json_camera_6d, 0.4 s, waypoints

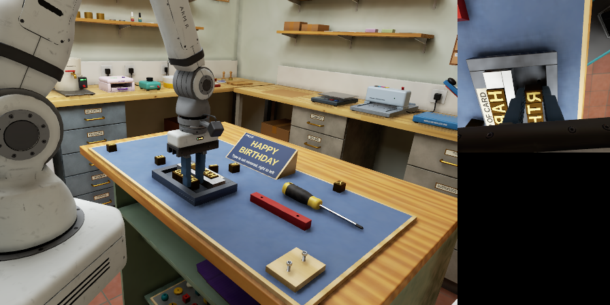R -83 63 752, -4 94 33, -75 19 -64, 25. Base. Camera 360, 5 -94 -33
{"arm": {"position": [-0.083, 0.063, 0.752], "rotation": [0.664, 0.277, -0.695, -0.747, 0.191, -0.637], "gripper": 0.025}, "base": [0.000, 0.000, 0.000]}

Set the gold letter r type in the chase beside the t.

{"arm": {"position": [-0.083, 0.062, 0.753], "rotation": [0.664, 0.277, -0.694, -0.746, 0.192, -0.637], "gripper": 0.040}, "base": [0.000, 0.000, 0.000]}
